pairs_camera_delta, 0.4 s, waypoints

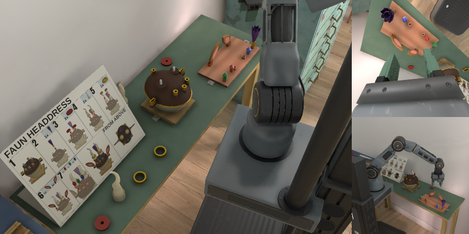R 260 -377 1487, 0 63 77, 20 76 -62, 54. Base. Camera 1152, 0 -63 -78

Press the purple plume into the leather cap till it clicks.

position x=+57 y=+7 z=+111 rotation rx=+0.1 ry=-8.4 rz=-10.6 | base forward=+0 left=+0 turn_left=+0.0
